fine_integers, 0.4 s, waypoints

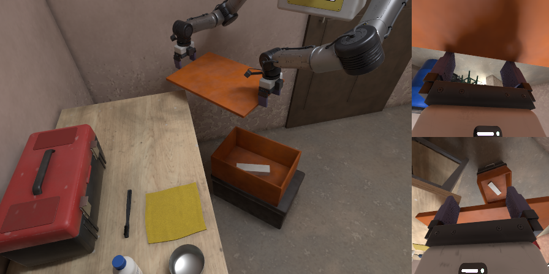R 289 -522 974, -1 -6 -100, -100 6 1, 94. L 317 -21 967, 0 7 -100, -100 6 0, 92. Base. Camera 1152 343 1629, -53 -47 -71, -62 79 -6
28892,-52164,97362,21200,-22481,583,9396,31742,-2112,96664,-21220,22496,731,9235,0,0,0

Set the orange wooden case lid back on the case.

29124,-50745,97421,21472,-22736,208,9400,31637,-3934,97292,-21492,22804,198,9221,-8106,6998,747
